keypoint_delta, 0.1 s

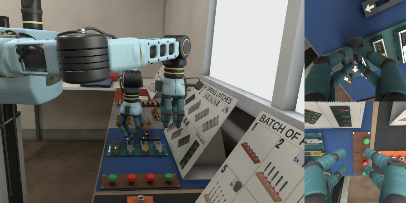R 66 228 702, 0 100 -1, 10 0 -100, 30, tips 19 -24 131, 19 23 131, -19 23 131, -19 -23 131. L -73 357 920, 0 100 1, 95 0 -31, 10, tips 18 13 131, 19 -13 132, -19 -13 132, -19 13 132. Base. Camera 419, 1 24 97, 100 -4 0

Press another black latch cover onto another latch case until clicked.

R500500500499500505500500496t500501500i500500500m500500499r500499499 L503508470493499508509499488t500491497i500513494m500513495r500487495 B500500500
